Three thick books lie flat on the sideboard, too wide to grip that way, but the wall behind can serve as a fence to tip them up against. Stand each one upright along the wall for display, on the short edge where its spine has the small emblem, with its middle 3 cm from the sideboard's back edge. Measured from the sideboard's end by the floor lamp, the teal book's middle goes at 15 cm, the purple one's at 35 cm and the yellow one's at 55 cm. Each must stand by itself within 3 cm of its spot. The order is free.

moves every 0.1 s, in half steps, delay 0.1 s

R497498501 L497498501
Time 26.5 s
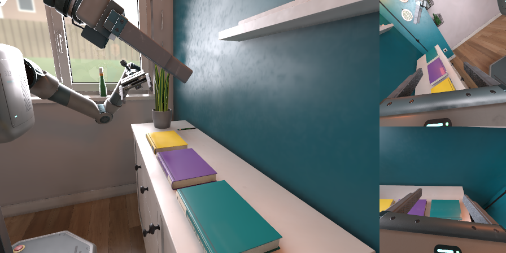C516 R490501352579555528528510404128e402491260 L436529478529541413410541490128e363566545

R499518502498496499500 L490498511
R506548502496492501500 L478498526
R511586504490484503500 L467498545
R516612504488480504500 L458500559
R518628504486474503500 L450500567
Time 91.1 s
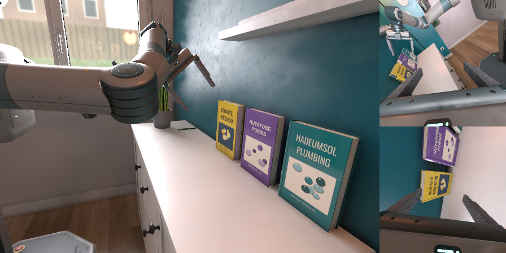C516 R507525440560577523428564472128e466511349 L413529510529541413410541490128e335562560

hold
hold
hold
hold
hold
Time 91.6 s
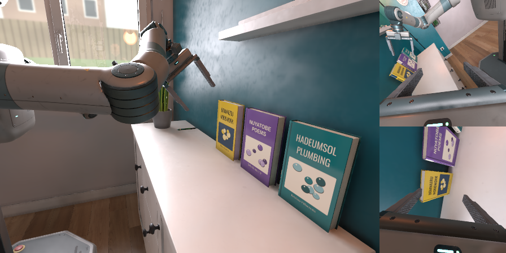C516 R507525440560577523428564472128e466511349 L413529510529541413410541490128e335562560

done
